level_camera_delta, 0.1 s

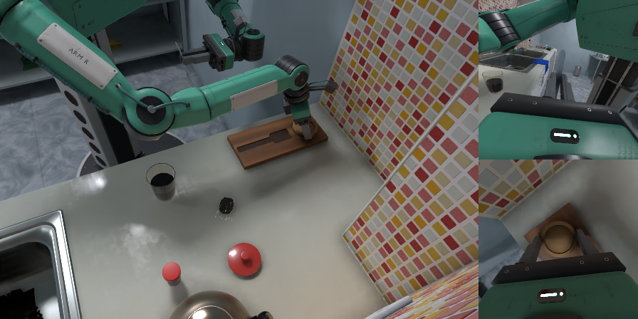R 248 722 658, 40 92 0, 0 0 -100, 74. L -107 564 735, -88 -8 -47, -47 0 88, 10. Base. Camera 755, 5 81 58, 100 -7 0

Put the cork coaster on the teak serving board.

R500500500500500500526 L500500500500500500497 B500500500
